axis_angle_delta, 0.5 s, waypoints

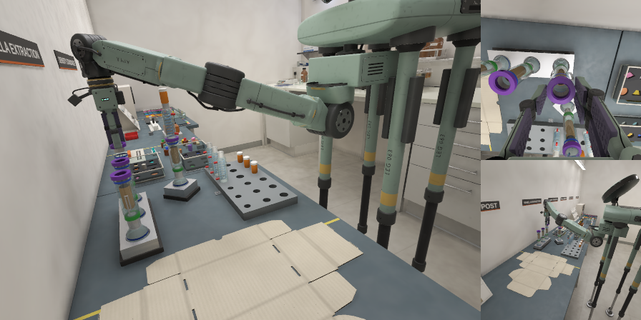R 825 -203 1025, 0 0 -100, 8 -100 0, 42. Base. Camera 758 586 1200, -34 -87 -36, -91 40 -8

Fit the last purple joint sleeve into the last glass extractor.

position: 0.0 0.0 -1.1; gripper: 3.9
